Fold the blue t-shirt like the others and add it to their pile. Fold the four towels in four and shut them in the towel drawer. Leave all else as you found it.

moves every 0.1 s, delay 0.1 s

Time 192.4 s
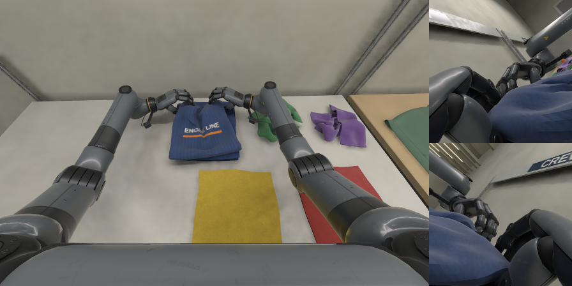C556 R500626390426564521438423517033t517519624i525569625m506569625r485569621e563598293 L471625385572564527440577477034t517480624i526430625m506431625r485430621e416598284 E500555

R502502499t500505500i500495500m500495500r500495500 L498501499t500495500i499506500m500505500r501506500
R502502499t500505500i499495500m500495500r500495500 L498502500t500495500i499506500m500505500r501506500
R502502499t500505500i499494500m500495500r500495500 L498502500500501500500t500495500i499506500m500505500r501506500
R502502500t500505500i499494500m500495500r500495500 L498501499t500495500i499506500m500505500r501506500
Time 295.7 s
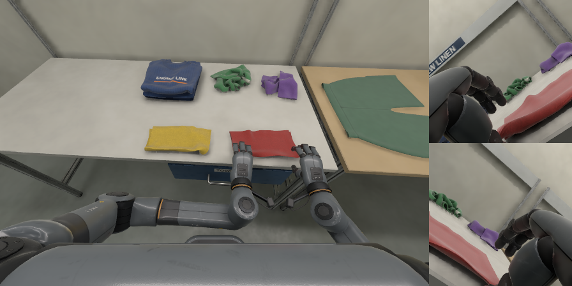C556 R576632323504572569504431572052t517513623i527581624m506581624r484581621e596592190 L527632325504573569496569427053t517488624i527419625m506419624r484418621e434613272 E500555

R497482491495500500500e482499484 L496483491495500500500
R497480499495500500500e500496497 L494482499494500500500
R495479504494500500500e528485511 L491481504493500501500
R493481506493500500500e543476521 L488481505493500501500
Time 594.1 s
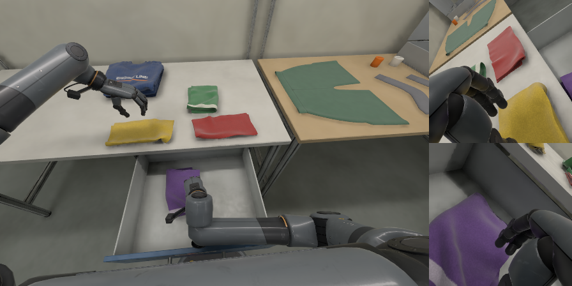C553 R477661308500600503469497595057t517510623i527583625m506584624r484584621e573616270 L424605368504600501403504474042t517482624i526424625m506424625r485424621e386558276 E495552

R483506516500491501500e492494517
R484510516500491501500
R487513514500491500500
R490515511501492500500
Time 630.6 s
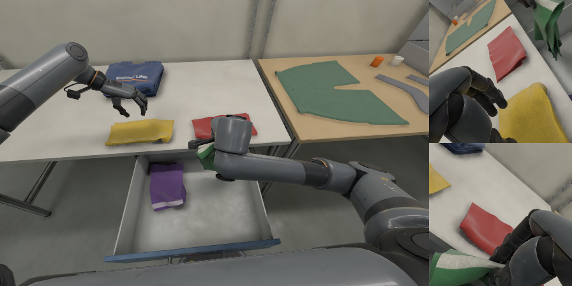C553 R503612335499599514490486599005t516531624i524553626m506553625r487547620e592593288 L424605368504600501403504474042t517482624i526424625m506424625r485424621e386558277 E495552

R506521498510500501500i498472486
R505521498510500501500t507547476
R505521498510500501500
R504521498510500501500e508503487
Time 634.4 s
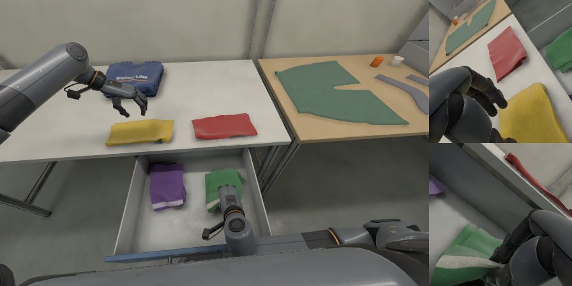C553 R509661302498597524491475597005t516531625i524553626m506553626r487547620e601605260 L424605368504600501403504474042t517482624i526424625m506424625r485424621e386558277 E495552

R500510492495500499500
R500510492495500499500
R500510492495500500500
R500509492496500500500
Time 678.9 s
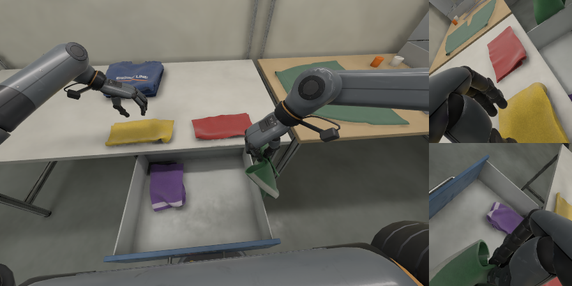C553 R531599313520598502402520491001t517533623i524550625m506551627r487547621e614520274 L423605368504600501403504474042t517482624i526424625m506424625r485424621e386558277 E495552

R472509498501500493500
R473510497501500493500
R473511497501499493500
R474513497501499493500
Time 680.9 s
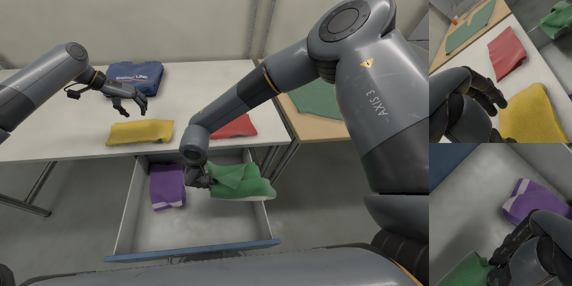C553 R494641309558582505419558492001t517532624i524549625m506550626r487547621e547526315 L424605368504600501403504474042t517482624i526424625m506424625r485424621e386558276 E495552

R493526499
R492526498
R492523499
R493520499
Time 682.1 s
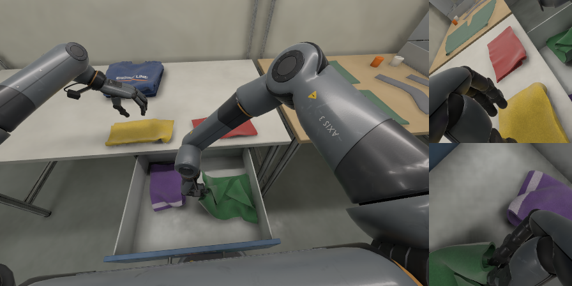C553 R489658309559581506419559493001t517532624i524549625m506550626r487547621e538539316 L424605368504600501403504474042t517482624i526424625m506424625r485424621e386558277 E495552

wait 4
R498501499499500500500
R494501499499500501500
R491502498
R488503498500500502500
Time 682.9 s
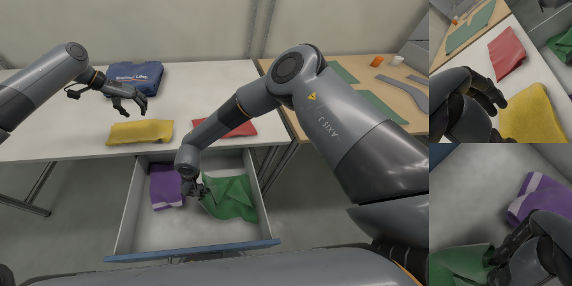C553 R487658309558581505419558492001t517532624i524549625m506550626r487547621e537541316 L424605368504600501403504474042t517482624i526424625m506424625r485424621e386558277 E495552

R486503497500500502500
R484503497500500503500
R484504497500500503500
R484504497499500503500
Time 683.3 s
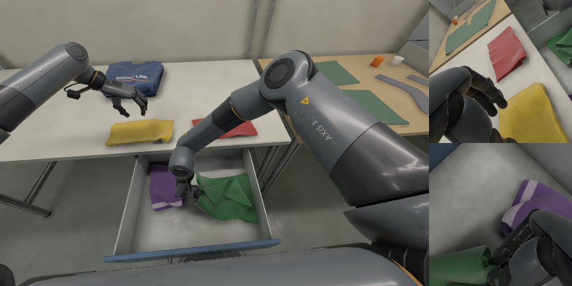C553 R481660308555583505417555492001t517532624i524549625m506550626r487547621e534543315 L424605368504600501403504474042t517482624i526424625m506424625r485424621e386558277 E495552

R484503497499500504500
R485503497500500505500
R486503496500500504500
R487503496500500504500
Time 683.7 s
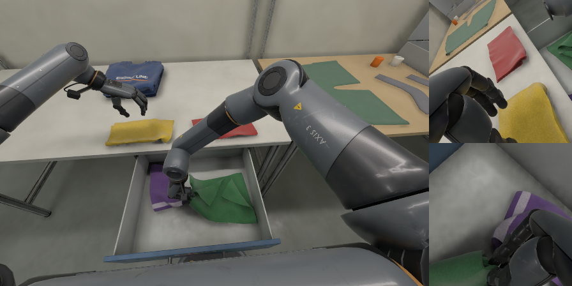C553 R474661306550586504414550492001t517532624i524549625m506551626r487547621e532547314 L424605368504600501403504474042t517482624i526424625m506424625r485424621e386558277 E495552

R489502497
R493502498500499502500
R497501499
hold
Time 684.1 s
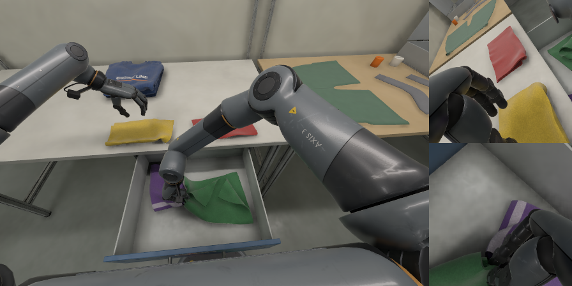C553 R470662305547588504412547491001t517532624i524550625m506551626r487547621e531548314 L424605368504600501403504474042t517482624i526424625m506424625r485424621e386558277 E495552

hold
R500500500500500502500
R500499500499501504500t504532486i499484492m500492494r499506501
R501499500499501505500t501508497i501506500m500511500r499515501
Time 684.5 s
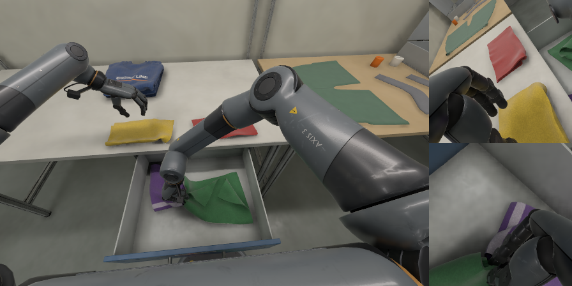C553 R469662305544590504411544492002t517532624i524550625m506551626r487548621e532548315 L424605368504600501403504474042t517482624i526424625m506424625r485424621e386558277 E495552

R501499500500500505500t500489500i502522501m500522499r498525501
R501499499500500504500t499484500i502525499m500520499r498519500
R500499500499500504500t499481501i502522499m500516499r499510499
R500499500499500504500t499491500i501509499m500507499r499507499
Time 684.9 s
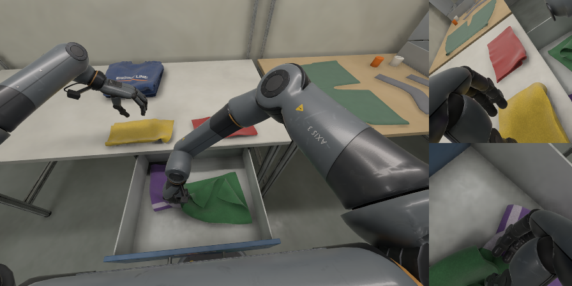C553 R469662305538593503408538492038t517520623i526575625m506573625r485571621e536548316 L424605368504600501403504474042t517482624i526424625m506424625r485424621e386558277 E495552

R500499500500500505500t500498500m500503500
R501500500500500505500i500498500
R501500499499500504500r500501500
hold
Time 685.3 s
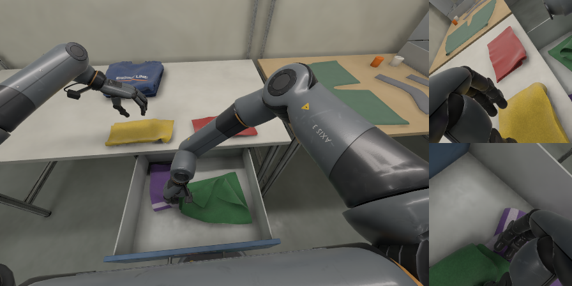C553 R469662305531595502405532491042t517517623i526576624m506576625r485576621e539548316 L424605368504600501403504474042t517482624i526424625m506424625r485424621e386558277 E495552

R500499500500500501500
hold
R500500500
hold
hold
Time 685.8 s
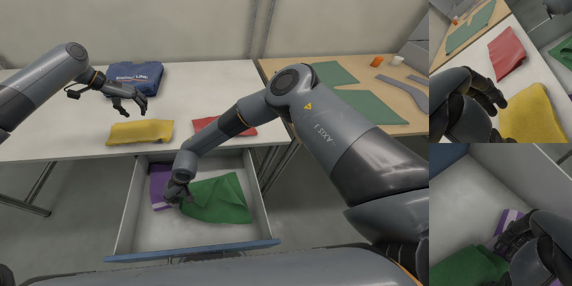C553 R469662305531595502405531491042t517517623i526576624m506576625r485576621e539548316 L424605368504600501403504474042t517482624i526424625m506424625r485424621e386558277 E495552

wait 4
R501492500500502502500t500494500i501506500m500506500r499506500
R503483501500504504500t500492500i501508500m500507500r499508500
R506474501500505506500e502462498
R508469501500507508500m500503500e497450494
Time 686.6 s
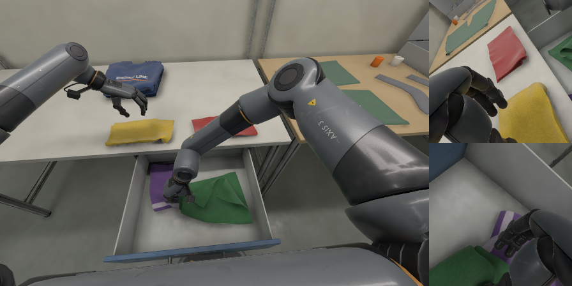C553 R470657305527596501404527495053t517512623i527582624m506582625r484582621e541539316 L424605368504600501403504474042t517482624i526424625m506424625r485424621e386558276 E495552

R510472503500509508500t500499500e497451491
R512479503500511507500
R515486505500513506500
R517491505501514504500
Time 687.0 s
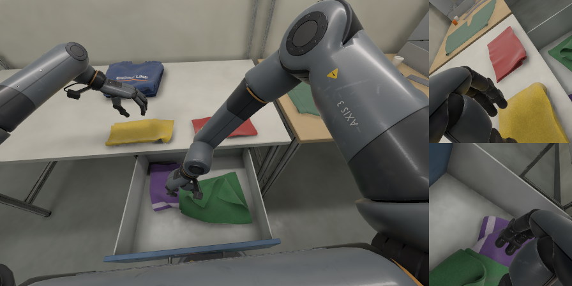C553 R474646307515599499402515510057t517510623i527584624m506584625r484584621e538520311 L424605368504600501403504474042t517482624i526424625m506424625r485424621e386558277 E495552

R520493506501515503500
R521494507501515503500e502484493
R522494508501515504500e521494502
R524495508502514504500e542504510
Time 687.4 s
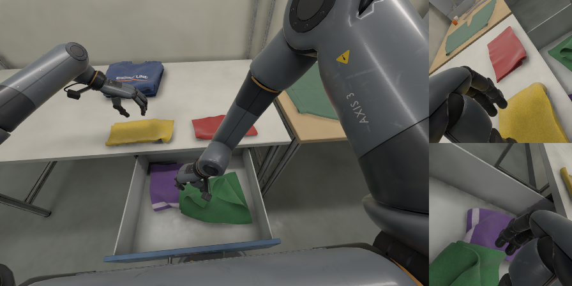C553 R483642310509600498406509533057t517510623i527584624m506584625r484584621e540513309 L424605368504600501403504474042t517482624i526424625m506424625r485424621e387558277 E495552

R525496509502514503500e552511511
R526497509501515503500e551513507
R524497509501515503500e544512502
R522498508502515503500e540512500
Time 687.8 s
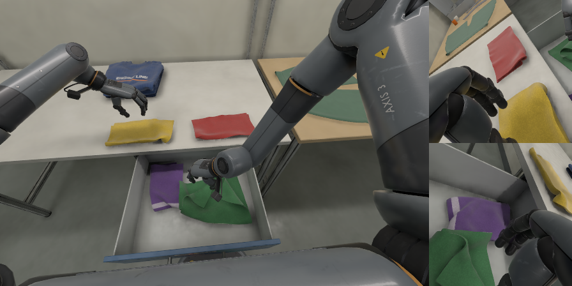C553 R493641313504600498415504553057t517510623i527584624m506584625r484584621e560518312 L423605368504600501403504474042t517482624i526424625m506424625r485424621e386558276 E495552

R521499508502515503500e535512498
R520500508501515502500e529511497
R519501508501515501500e523510497
R517502508501515501500e520510498
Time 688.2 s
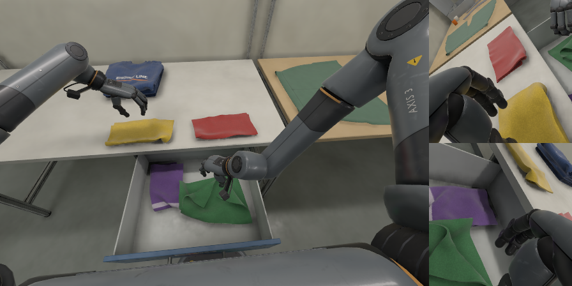C553 R502640317500600500430500571057t517510623i527584624m506584625r484584621e574522311 L423605368504600501403504474042t517482624i526424625m506424625r485424621e386558277 E495552

R516504508501516501500e520514498
R516506507501516500500e520516498
R516507507501515500500e519519497
R516508508501515500500e519522496
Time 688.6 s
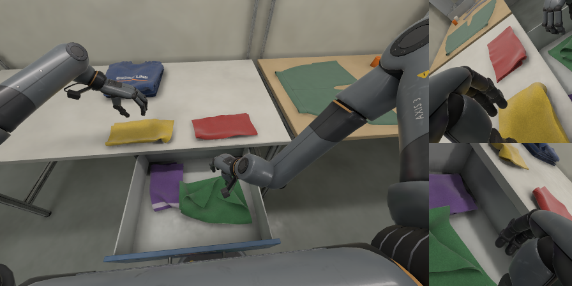C553 R510643320500600501449499586057t517510623i527584624m506584625r484584621e583529309 L424605368504600501403504474042t517482624i526424625m506424625r485424621e386558277 E495552

R515510508501515501500e517523496
R514511508501515501500e516524496
R513510507501514500500e513523496
R511510506501513500500e513522496
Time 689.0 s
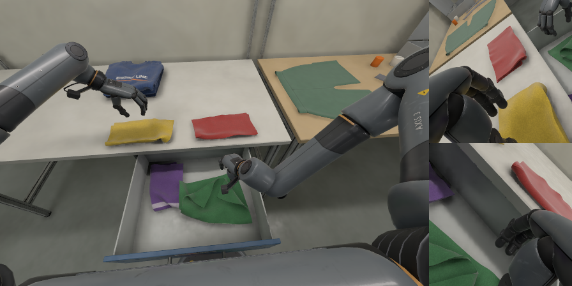C553 R516647324499600502469498595057t517510623i527584624m506584625r484584621e590539308 L424605368504600501403504474042t517482624i526424625m506424625r485424621e386558277 E495552

R508508505500510501500e508517496
R506506503500507500500e505513497
R503503502
hold
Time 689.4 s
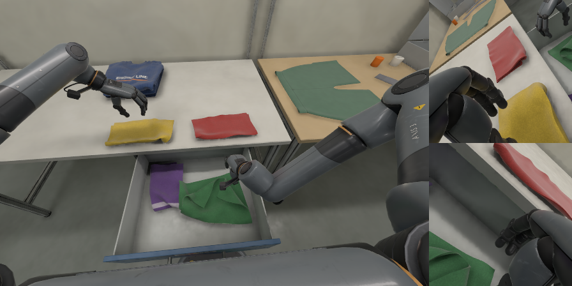C553 R520650325500600502482498598057t517510623i527584624m506584625r484584621e593545306 L424605368504600501403504474042t517482624i526424625m506424625r485424621e386558276 E495552

hold
hold
L503499496500497500500t500505500i500495500m500495500r500494500
R500500500e506505497 L507499490500494500500t500508500i501493500m500492500r499492500
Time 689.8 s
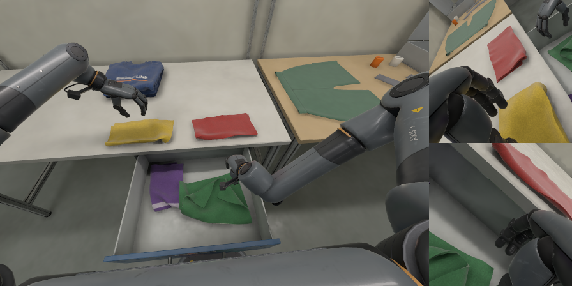C553 R520651325500600503482497598057t517510623i527584624m506584625r484584621e593545306 L424605367504600501404504473044t517483624i526423625m506423625r485423621e385558275 E495552

Re508509495 L510498484500492500500t500507500
R501501499 L513497480500489500500
R500501500501500501500e504506498 L516498477500487500500
R500502500e506508496 L518500476500486500500e492496486
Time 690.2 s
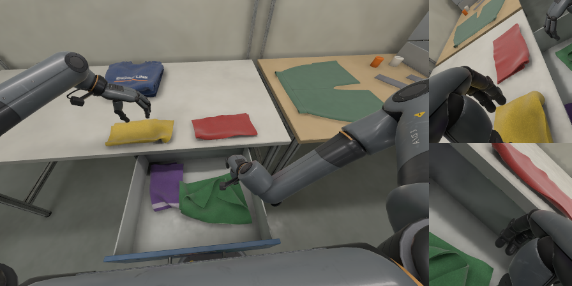C553 R520651326500600503482497598057t517510623i527584624m506584625r484584621e595548305 L429604359503600501409503458057t517490624i527417625m506416625r484416621e379555266 E495552

Re506506495 L518499476500485499500e488485475
R501501501e505506496 L518499476501484499500
Re504504497 L518500476500485500500
R501502500 L519500477499485500500
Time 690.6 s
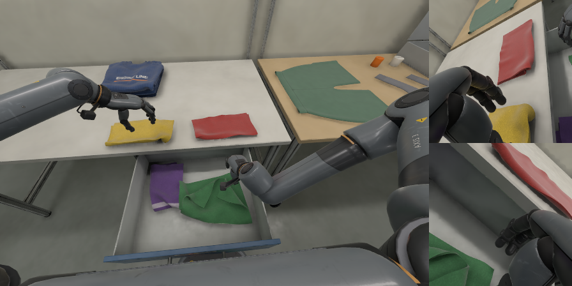C553 R520651326499600503482497598057t517510623i527584624m506584625r484584621e597551303 L437604349502600502422503438057t517490624i527417625m506416625r484416621e375548255 E495552

L519500479500485499500
R500502501 L520503479500485499500
R500502500 L521504478500485500500
R501503500 L522507477500485500500
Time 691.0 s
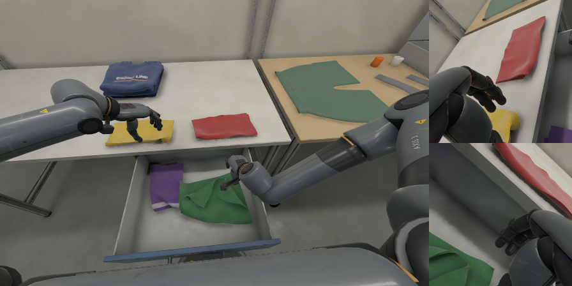C553 R520652326499600503482497598057t517510623i527584624m506584625r484584621e597551303 L446605339502600503438503422057t517490624i527417625m506416625r484416621e374545249 E495552

R501503501 L522509477500485500500
R501502501 L522511479499486500500
R501502501 L520510484500491500500e502541502
L515507491500495500500e507568499
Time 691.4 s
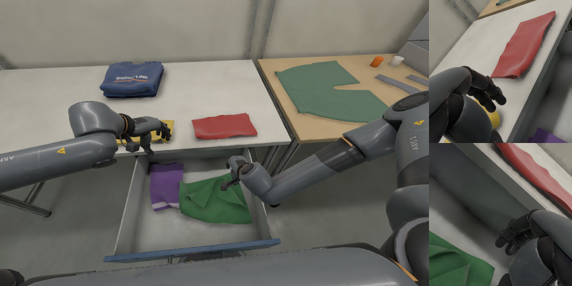C553 R520653326499600503482497598057t517510623i527584624m506584625r484584621e597552303 L455608330501600503454503411057t517490624i527417625m506416625r484416621e374555249 E495552

R500501500 L511506493500495500500e520593493
L507506494500494500500e535601488
R500501500 L506506493500494501500e547590486
R501502501 L509509491500492501500e556576487
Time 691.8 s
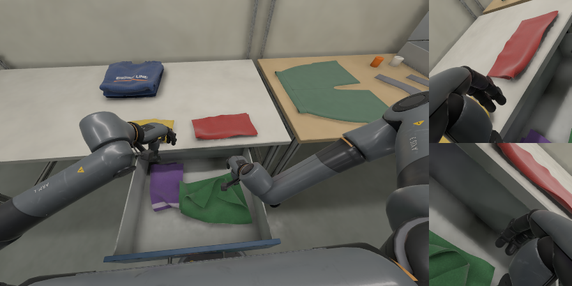C553 R521654326499600503482497598057t517510623i527584624m506584625r484584621e598552303 L458611327502600503463503407057t517490624i527417625m506416625r484416621e387594244 E495552

R501503501 L515514488500489501500e554558487
R501503501 L519518488500486501500e543538489
R501503501 L518518491500486501500e530522493
R500504501 L516520494500488501500e520512495
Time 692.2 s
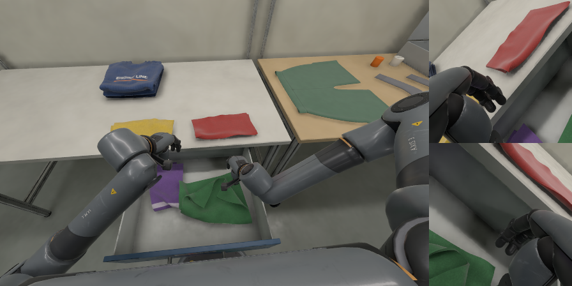C553 R521655327499600503482496598057t517510623i527584624m506584625r484584621e597553303 L464618323501600503483503402057t517490624i527417625m506416625r484416621e406612239 E495552

R500504501 L514523496500490501500e513507495
R500504501 L512527498500492500500e509506494
R500505500 L512531499500494500500e508506492
R500505500 L511534499500494500500e508505490
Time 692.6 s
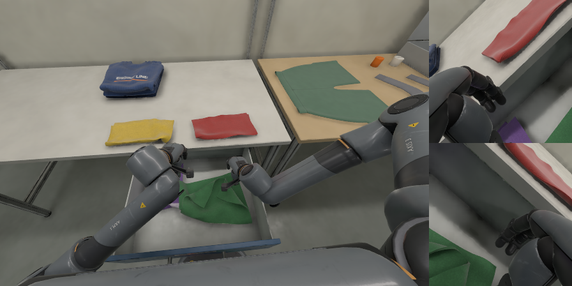C553 R521657327499600503482496598057t517510623i527584624m506584625r484584621e597554303 L470629322500600503496503400057t517490624i527417625m506416625r484416621e411616236 E495552

R501506501 L509538499500494500500
R501506501 L508539499500494500500
R500505501 L507537499500494500500
R500504501 L505532499500495500500
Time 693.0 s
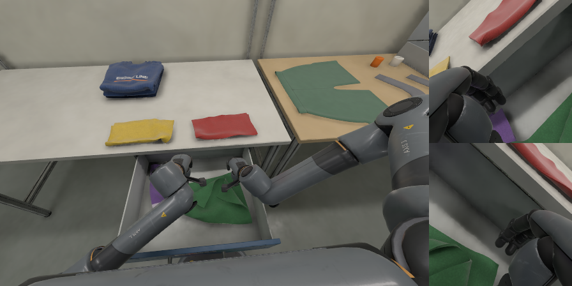C553 R521660328499600503482497598057t517510623i527584624m506584625r484584621e596556304 L474646321500600502506502400057t517490624i527417625m506416625r484416621e415618231 E495552

R500503500 L503524500501497500500
R500502500 L502516500501498500500
hold
hold
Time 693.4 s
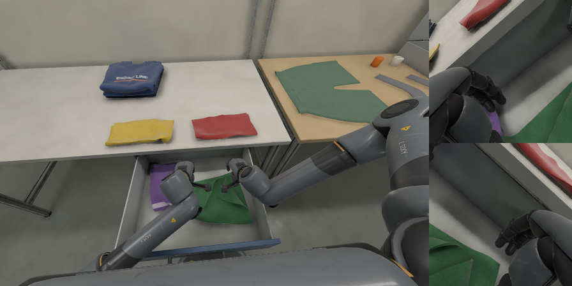C553 R521660328499600503482496598057t517510623i527584624m506584625r484584621e596557304 L475653322499600503509503400057t517490624i527417625m506416625r484416621e417619230 E495552

hold
L500502501
R500501500 L500505503
R501503501 L500509504
R501503501 L500511505
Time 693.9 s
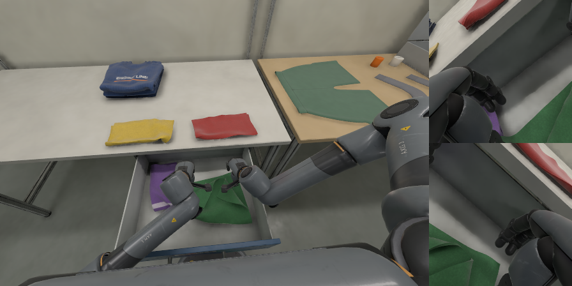C553 R521661328499600503482496598057t517510623i527584624m506584625r484584621e596557304 L475654322499600503509503400057t517490624i527417625m506416625r484416621e417619230 E495552

R500504501 L500513506
R500505501 L500514506499500499500e499500505
R500506501499501500500 L500515505
R501506501 L500515504
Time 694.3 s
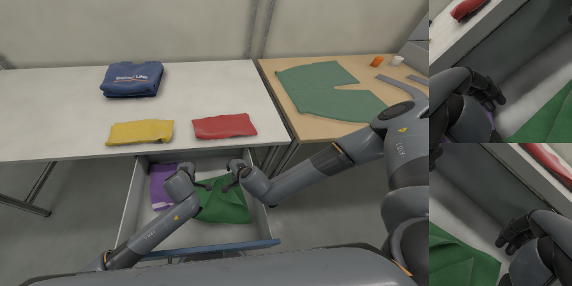C553 R522663328499600503482497598057t517510623i527584624m506584625r484584621e595558304 L475660325500600502509502400057t517490624i527417625m506416625r484416621e417619232 E495552

R501506500500500500500 L501515503
R501507500 L501515503
R501509501e496504502 L501517502
R500509501 L500517501
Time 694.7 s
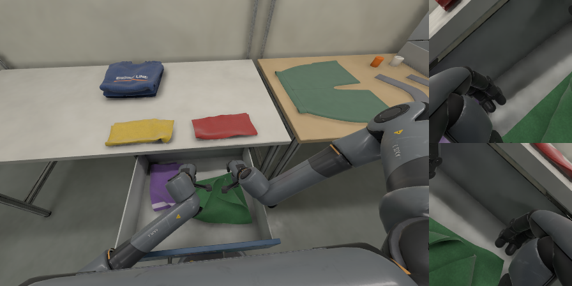C553 R522666329499600503483497598057t517510623i527584624m506584625r484584621e595560304 L475667326500600502509502400057t517490624i527417625m506416625r484416621e418619232 E495552

R499509501 L500515500
R500509500 L501511497
R501507500 L502506490
R501506500 L501503484
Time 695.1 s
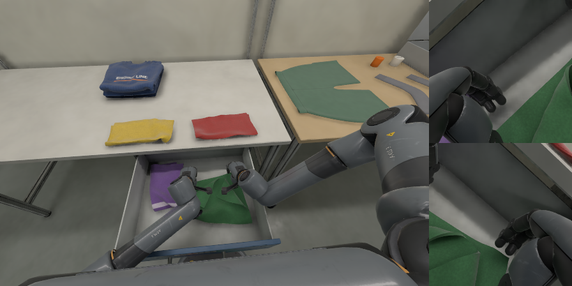C553 R522670329499600503483497598057t517510623i527584624m506584625r484584621e594563304 L476673325500600502509502400057t517490624i527417625m506416625r484416621e419619231 E495552

R500505500 L501501484
R499504499 L501500487
R500503500 L501501489e496498494
R500502500 L501501492
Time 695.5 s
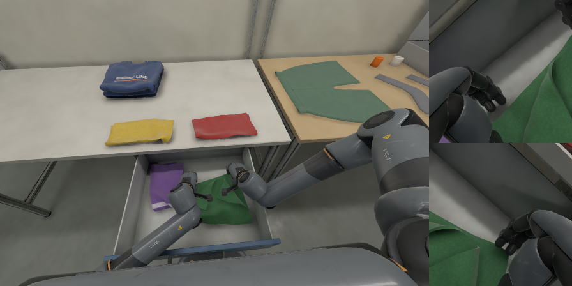C553 R522672329499600503483497598057t517510623i527584624m506584625r484584621e593564304 L476674319500600502509502400057t517490624i527417625m506416625r484416621e418619226 E495552

R500501500 L500500496
hold
hold
hold
hold
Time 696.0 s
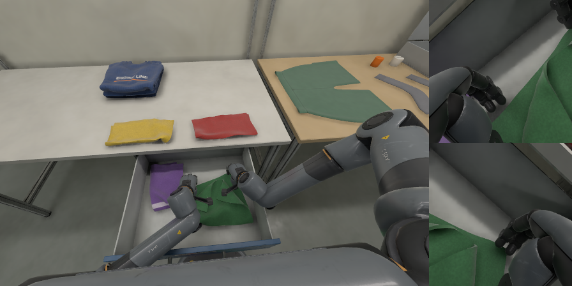C553 R522672329499600503483497598057t517510623i527584624m506584625r484584621e593565304 L476674318500600502509502400057t517490624i527417625m506416625r484416621e417619226 E495552

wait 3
L499500500500503500500t500494500i500505500m500505500r500505500
R499500499 L498499499500505500500
L497499498501506500500t500494500i500505500m500505500r500505500
R499501499 L498500498501506500500t500495500m500501500r501506500
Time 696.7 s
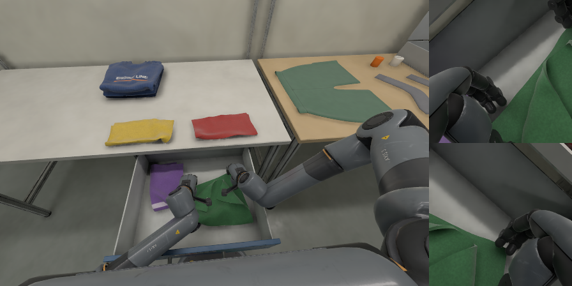C553 R522672329499600503483497598057t517510623i527584624m506584625r484584621e593565304 L476673317500600502504502400048t517485624i526421625m506420625r484420621e415618225 E495552

R499502500 L499500498500506500500t501486498i499507499m500504499r501506500
R499502500 L499500498500506500500t500499500i500502500m500502500r500502500
R500504500 L499502497500506500500t500495499i500505499m500504499r500505500
R500506500 L500505496500504500500t499507500i500497500m500499500r500497500
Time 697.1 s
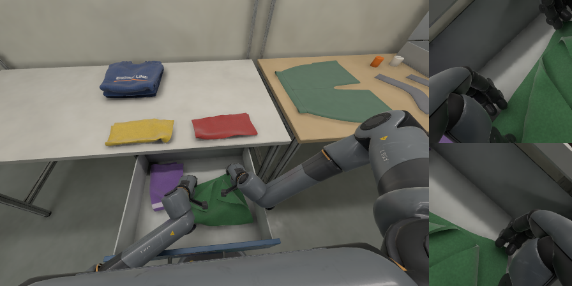C553 R522673329499600503483497598057t517510623i527584624m506584625r484584621e592566304 L475674317500600503495503400037t517478623i526426624m506424624r485425621e411616225 E495552

L500504497500502500500t500505500m500499500
Lt500506501
R500500500 Lt500504501
Lt500504501
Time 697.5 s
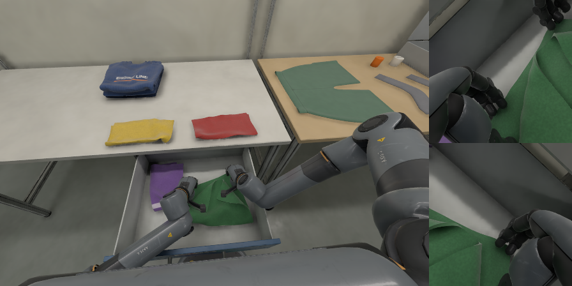C553 R522675329499600503483497598057t517510623i527584624m506584625r484584621e592567304 L475675316501600503492503400042t517482623i526424624m506424624r485423621e411616225 E495552

Li500499501
R500502500 L500502500t500504500
R500503500 L500503500
R500504500 L500504500
R500504500
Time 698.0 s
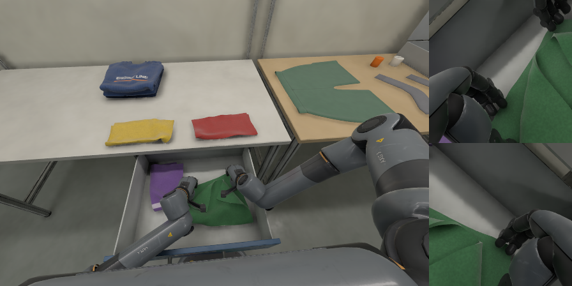C553 R522676329499600503483497598057t516510623i527584624m506584625r484584621e592567304 L476675316501600503492503400044t517483623i526423625m506423624r485423621e411616226 E495552

R500504500 Li500500499
Lt500503501
L499504499
Rt502501501
hold
R501504500
L500505500
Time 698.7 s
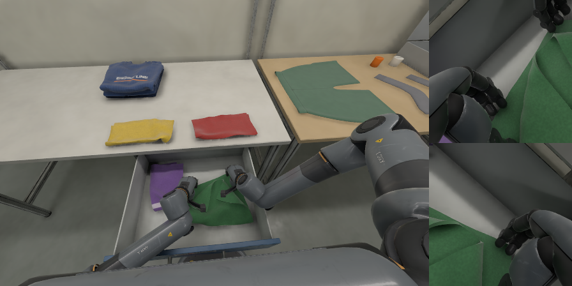C553 R521676329499600502482498598057t516510624i527584624m506584625r484584621e592567304 L476675316501600503492503400043t516483624i526424624m506423624r485423621e411616226 E495552

hold
Rt502501500 Lt501504500
L499505499
hold
Rt503501500
hold
R500504500499500499500 L499504500498500501500i500500501
R500504500498500499500 L499504500497500501500
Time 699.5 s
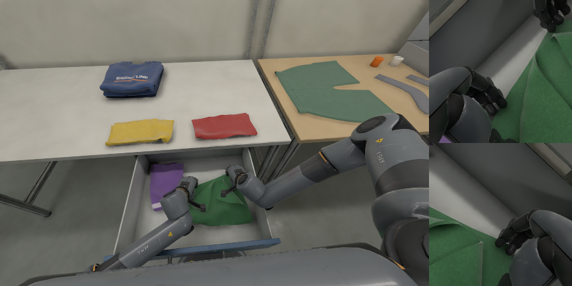C553 R521676329500600501482499598057t517510624i527584624m506584625r484584621e591567305 L475675316500600501492501400044t517483623i526423624m506423624r485423621e411616227 E495552

Rm500500499 L500504500498500500500
Li500499500
Rm500501500 L499505499
Rt501501500
Li500498500
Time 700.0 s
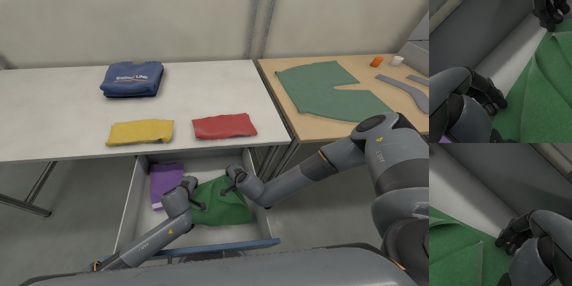C553 R521676329500600500482500598057t518510623i527584625m506584624r484584621e591567305 L475675316500600500491500400045t517484623i526424624m506423624r485423621e411616227 E495552

Lt500502500
Ri500500501
Lt500501500
Rt500500501m500500501 Lt500501501
Ri500499500
Rt500503500m500498500r500497500 Lt500498500i500501500m500503500r500503500
Rt500504500i500497500m500495500r500495500 Lt500495500i500504500m500505500r500505500
Ri500496500
R501504500t500504500m500495500r500495500 Lt500495500i500504500m500505500r500505500
